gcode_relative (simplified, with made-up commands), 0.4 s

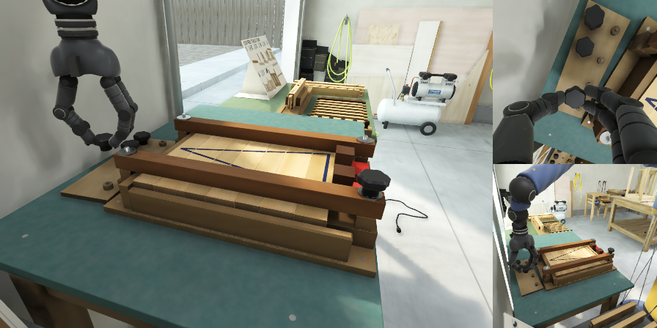R 942 33 96, 1 -1 -100, -79 -61 -1, 30, tips 0 -27 176, 15 25 178, -15 26 178. Base. Camera 416 316 310, 49 -74 -46, -83 -55 1

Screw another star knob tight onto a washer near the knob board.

G91 G1 X-45.8 Y10.0 Z34.3 A0.2 B0.2 C40.2 S14.7
